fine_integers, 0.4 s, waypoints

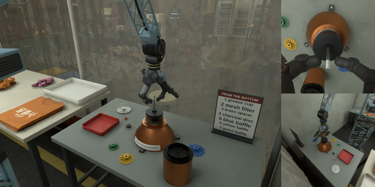R 487 -538 231, 0 0 -100, 69 -72 0, 26, tips 0 -26 157, 30 125 157, 0 23 160, -30 124 158. Camera -402 -689 693, 88 22 -42, 22 -97 -3
48733,-53850,23092,-29165,-11656,-4,2578,0,-2572,15731,3034,12487,15677,0,2336,16003,-3034,12369,15796

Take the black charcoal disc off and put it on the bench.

48737,-53830,17362,-29198,-11669,-28,2592,0,-2600,15741,3034,12526,15702,0,2364,16016,-3034,12559,15663
